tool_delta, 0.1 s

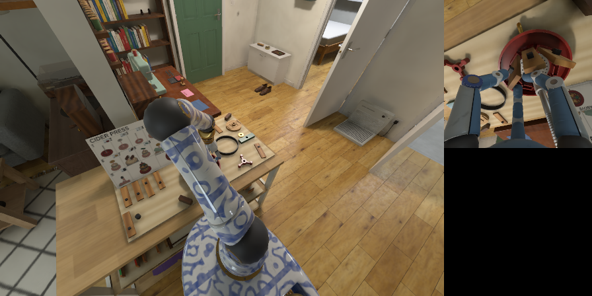R -65 695 526, 0 100 2, -95 0 31, 25, tips 0 -27 146, 15 9 146, -15 8 146. Base. Camera 853, 0 75 66, 100 0 0

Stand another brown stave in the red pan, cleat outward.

R504498473500500500510t500494488i503502487m497502487 B500500500
